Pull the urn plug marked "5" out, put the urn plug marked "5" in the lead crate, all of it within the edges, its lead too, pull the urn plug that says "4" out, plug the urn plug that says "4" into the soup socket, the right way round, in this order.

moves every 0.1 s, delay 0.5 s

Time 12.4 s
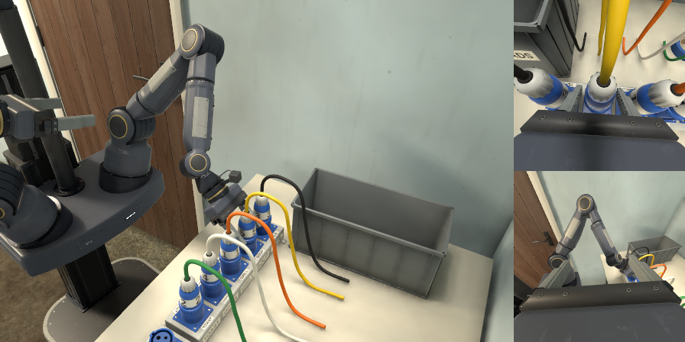C538 R414598424561533572577496437110e307587414 L498695433560571464449500414064e466598510

L499510501
L500506501
hold
hold
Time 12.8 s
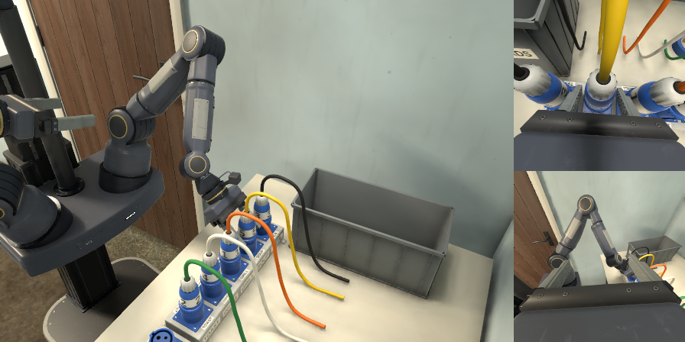C538 R414598424561533572577496437110e307587414 L498697433560571464449500414064e468600508

L499499501500500500460
L499499501500500500460
L499499500500500500460
hold
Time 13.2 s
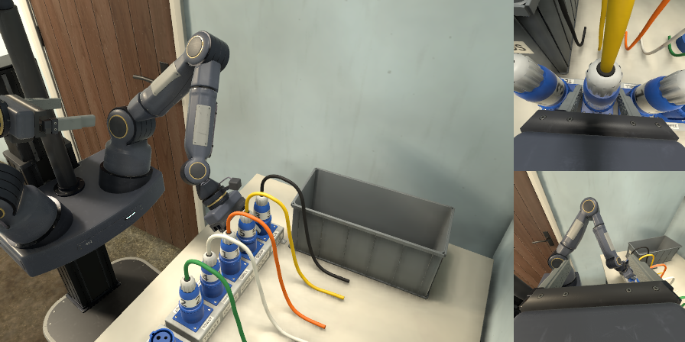C538 R414598424561533572577496437110e307587414 L498700433560571464449500414064e469602507

hold
L499499500500501500490
L499499500500501500490
L499499500500501500490
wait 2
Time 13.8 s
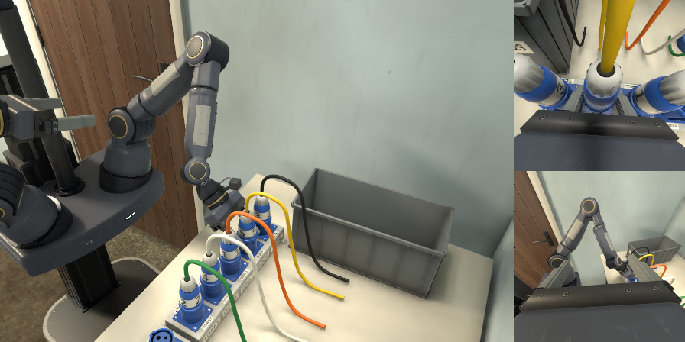C538 R414598424561533572577496437110e307587414 L498700433560571464449500414054e469602507

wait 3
L499496501
L498492499
L495490494502501498500
L493488491503501497500
L500487500498501500500
L505487509493501502500
L500487501498500499500
L495487492504500495500
L499487499500500497500
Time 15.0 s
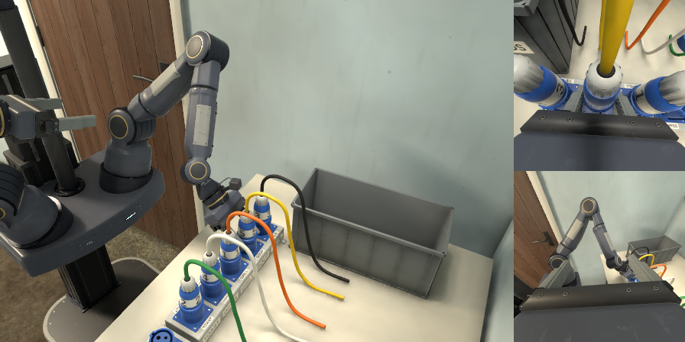C538 R414598425561533572577496437110e306587414 L498700433561572466449502414054e469601506

L505487508493501501500
L500487501498500499500
L495487492505500494500e497498487
L500487499500500497500e497497502
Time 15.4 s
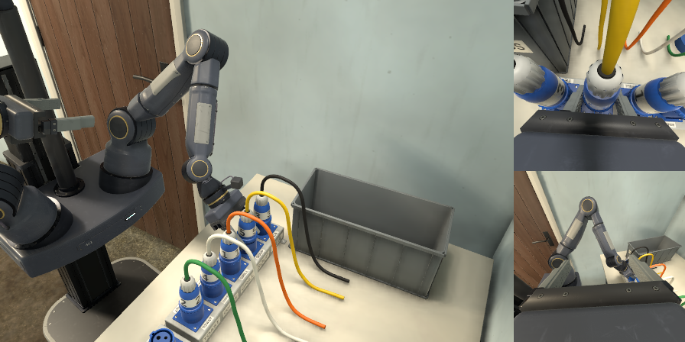C538 R414598424561532572577496437110e306587414 L497700433559573465449501414054e468600506

L505487509493500501500
L500487501498500498500
L495487492505500494500
L500487499500500497500
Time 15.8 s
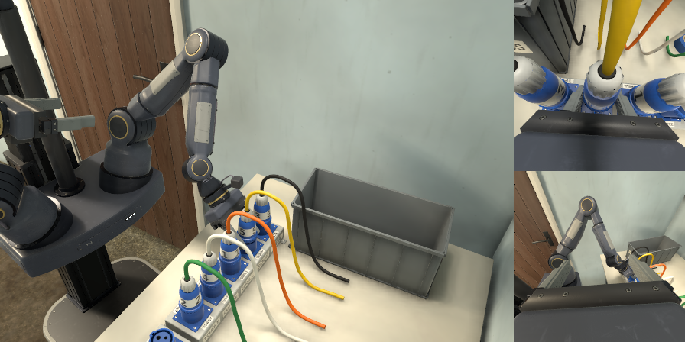C538 R414598424561532572577496437110e306587414 L497699433559573465449501414054e468600507

L505487509493500501500
L501487501498500499500
L495488492505499494500
L500488499500500497500
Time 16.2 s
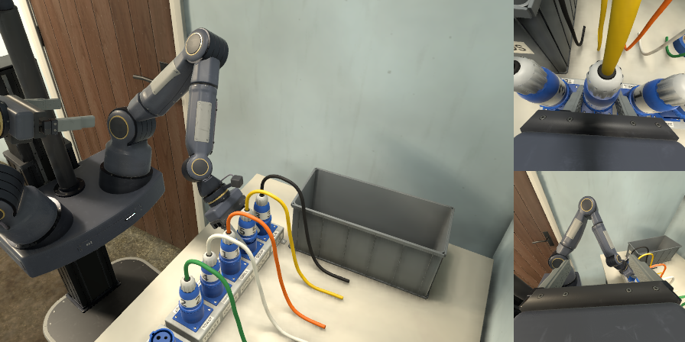C538 R414598424561532572577496437110e306587414 L497699433559572465449500414054e468600507

L505488509493500501500
L501488501498499499500
L495488492506500494500
L500488499500500497500
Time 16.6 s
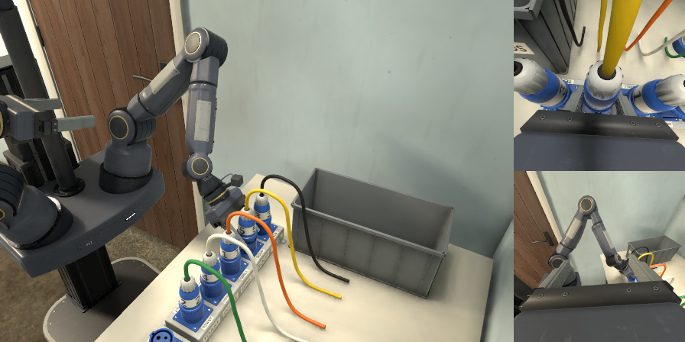C538 R414598424561532572577496437110e306587414 L497698433559573465448500414054e467600507

L506489510492500502500
L504491508496500501500
L500495502503499497500
L499499499
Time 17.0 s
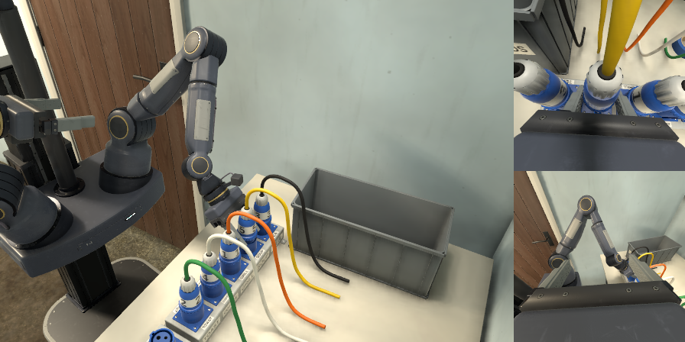C538 R414598424561532572577496437110e306587414 L497698433559573465449501414054e467599507

L499501499502500499500
hold
hold
hold
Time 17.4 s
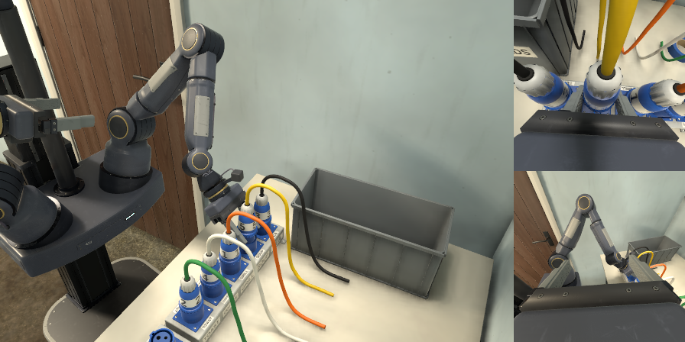C538 R413598424561532572577496437110e306587414 L498694433559571462448497415054e466597510

L500489501
L500478501
L499466501
L498459501
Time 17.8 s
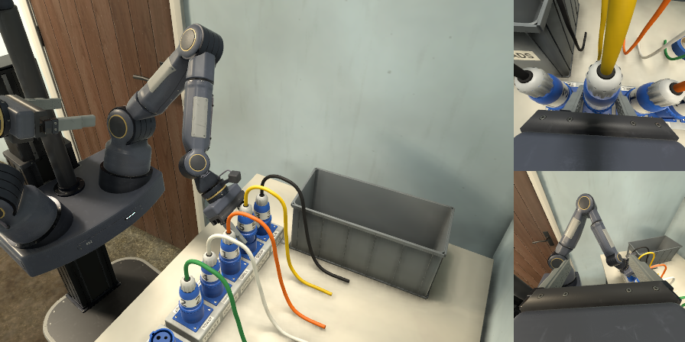C538 R414598424561533572577496437110e307587414 L497695433560571464448500414054e466598509

L499451500
L500448500
L500447501
L499447501
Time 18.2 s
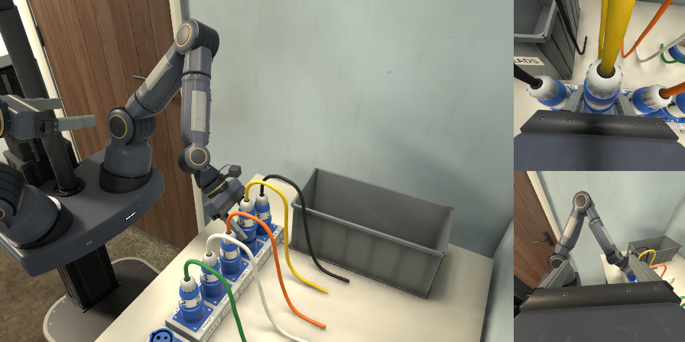C538 R414598424561533572577496437110e307587414 L498687433560571464448500414054e461593513

L499447501
L500446501
L502448503
L507449508500499500500
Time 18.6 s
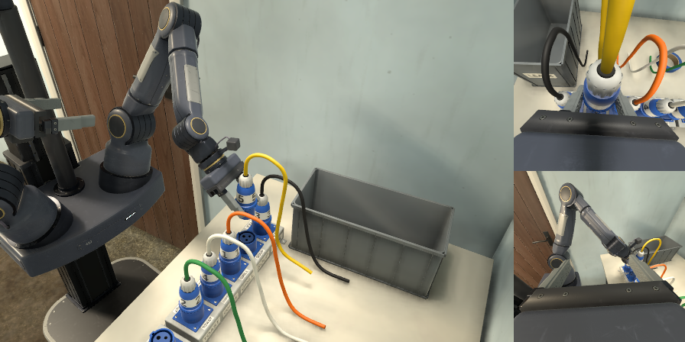C538 R414598424561532572577496437110e307587414 L498665433560571464448500414054e449585521

L516462520500498502500
L526477530501497503500
L530492535502497503500
L529503535502497503500
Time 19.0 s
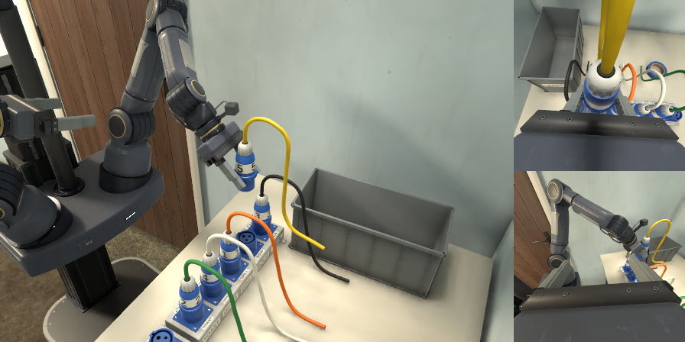C538 R414598424561532572577496437110e307587414 L498643433560572464448500414054e441582527

L524506529501497502500
L516503519501498501500
L507500510
hold
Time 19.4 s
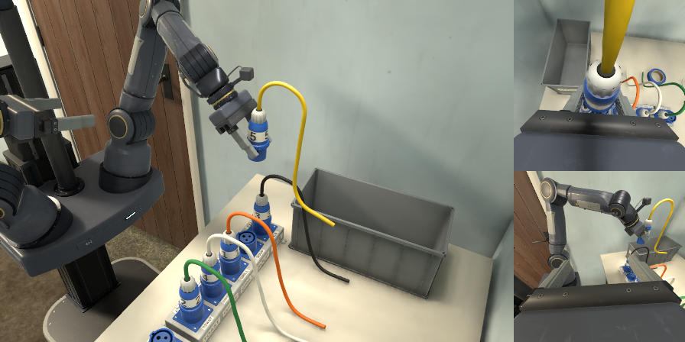C538 R414598424561533572577496437110e307587414 L508632444558575467451500413054e437581532

L499499501
hold
hold
hold
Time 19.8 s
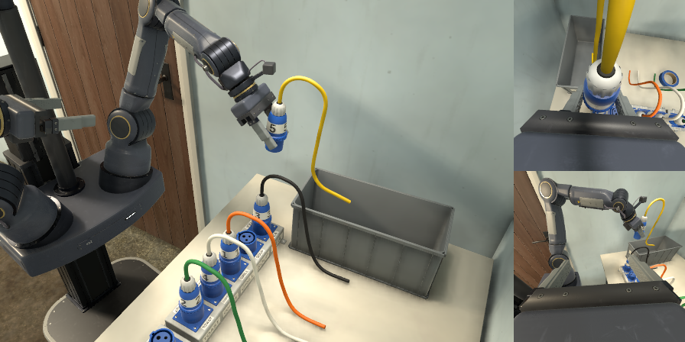C538 R414598424561533572577496437110e307587414 L516634452557577470454500411054e436582533

hold
B505504500
B514514500
B526524500
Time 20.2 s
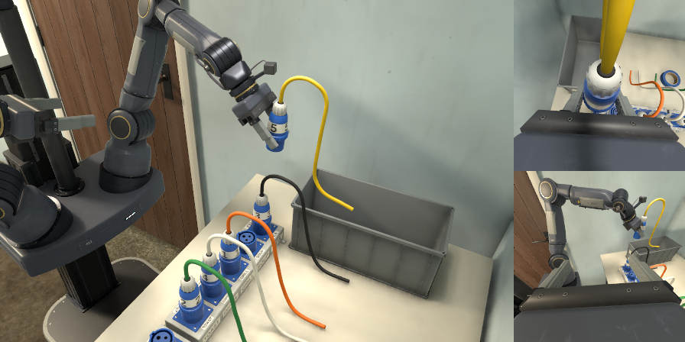C538 R414598424561533572577496437110e307587414 L516634453557577470454500411054e436582533

B535533500
B539537500
B540537500
B537534500
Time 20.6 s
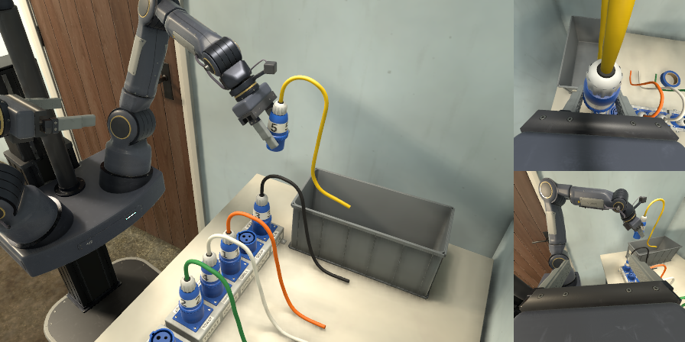C538 R416598424561532572577496437110e310587414 L518634453558576471454500411054e440582533

B530528500
B519518500
hold
hold
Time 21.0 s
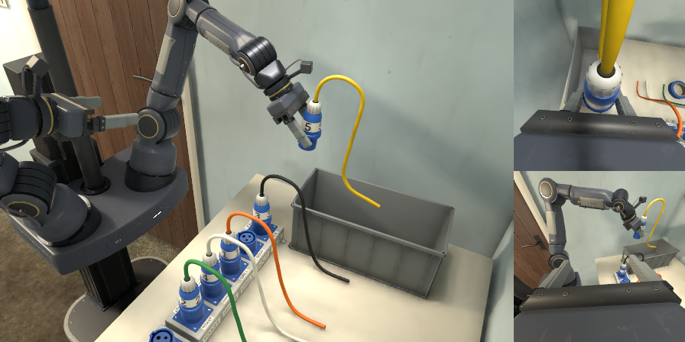C538 R439598426561533572577496437110e332587415 L541635454557577470454500411054e462582534

hold
hold
hold
hold
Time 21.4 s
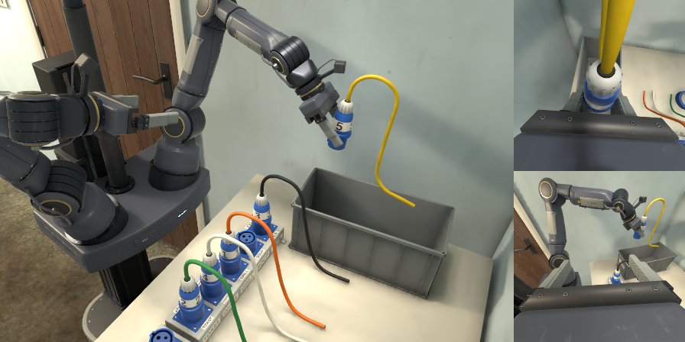C538 R452598427561533572577496437110e344587416 L554635455557577470454500411054e473581536

hold
hold
hold
hold
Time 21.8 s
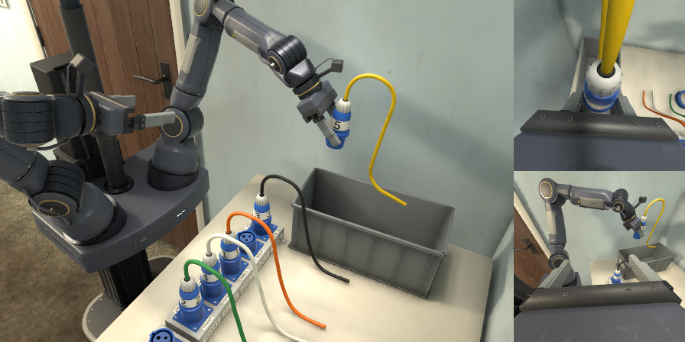C538 R451598427561533572577496437110e344587416 L553634455557577471454500411054e473582535

hold
hold
L499506502502500503500
L499514503505499506500
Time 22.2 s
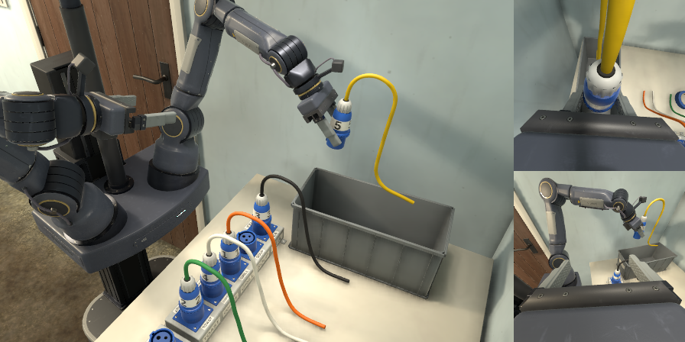C538 R451598427561533572577496437110e344587416 L553634455557577470454500411054e473582535

L499522504508499509500
L498526505510499511500
L498529506511499512500
L497530506511499513500
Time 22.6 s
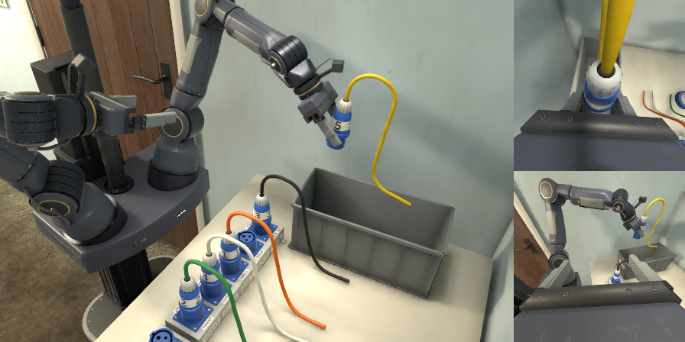C538 R451598427561533572577496437110e344587416 L553635455556578471454500411054e474582535

L497529506511499513500
L497529506511499512500
L497529506511498512500
L497530505511498513500
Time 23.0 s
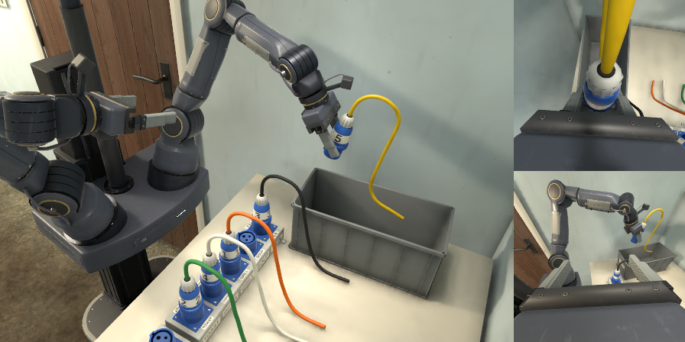C538 R451598427561533572577496437110e344587416 L553647457543589484455506411054e483585530

L497532504511498514500
L497531504511498513500
L496532503511497513500
L496534502510497513500
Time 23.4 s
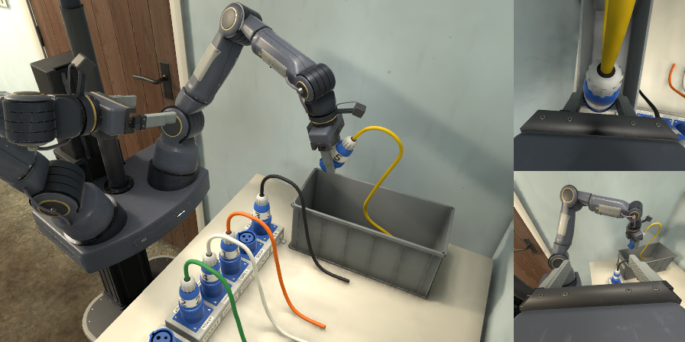C538 R451598427561533572577496437110e344587416 L552660459525597501455513412054e493590523

L499538499509497513500
L502542497509497514500
L504541495507497513500
L505536495505497510500
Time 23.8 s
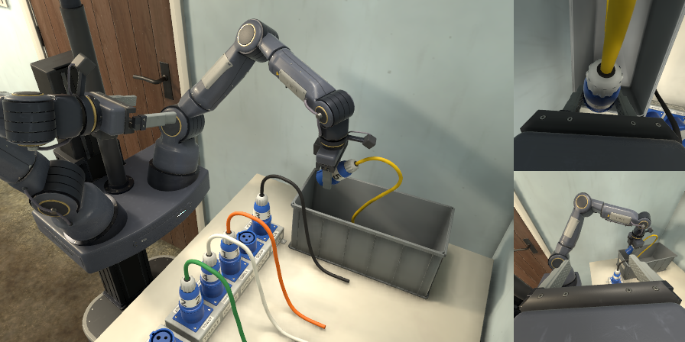C538 R451598427561533572577496437110e344587416 L551674461505598518455518413054e505599513

L506530495504498507500
L507528495503499506500
L509526494501499505500
L511526493500499505500
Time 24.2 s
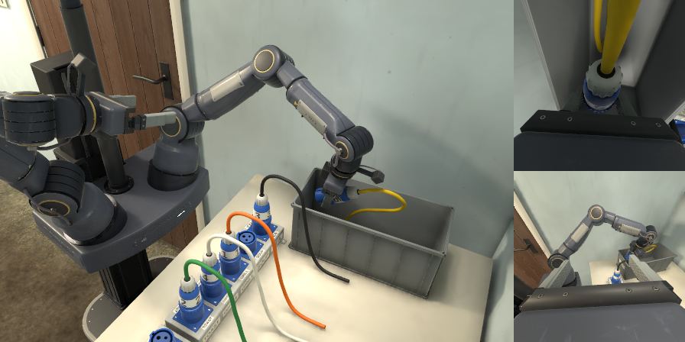C538 R451598427561533572577496437110e344587416 L552691459485594530455521413054e515614502

L511522494499500504500
L509518495499500503500
L505509497
hold
